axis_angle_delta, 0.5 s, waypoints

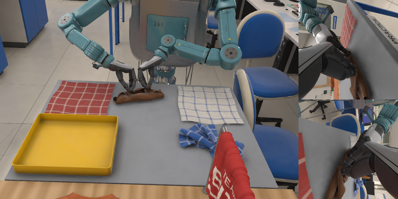R 429 -125 39, 48 41 -78, -52 85 13, 0, tips 15 38 125, 23 50 126, 4 47 126. L 397 -57 39, 61 14 -78, -36 92 -12, 0, tips 14 -36 125, 21 -47 124, 5 -48 126. Base. Camera 1446 62 685, -82 -8 -56, -13 99 5

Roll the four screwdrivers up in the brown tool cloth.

right position: -0.1 -0.1 -0.3; thumb: 0.2 1.9 -0.7; index: -0.4 -1.1 -0.5; middle: 0.1 -0.6 -0.3
left position: -0.2 -0.1 -0.3; gripper: 0.0; thumb: 0.3 -1.2 -0.4; index: -0.1 0.4 -0.2; middle: 0.0 0.4 -0.2
base: 0.0 0.0 0.0
